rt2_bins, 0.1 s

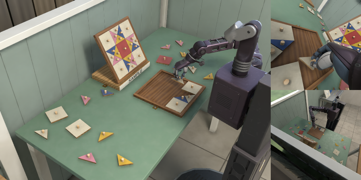R 428 -155 75, 0 0 -100, 62 78 0, 5, tips 13 30 104, 20 46 105, 5 48 105, -9 35 50, -18 34 45. Base. Camera -301 928 1011, 55 -55 -63, -70 -71 1

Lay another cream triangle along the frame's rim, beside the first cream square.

0 126 148 128 127 128 131 255 128 128 128 128 128 128 128 128 128 128 128 128 128 128 128 128 128 128
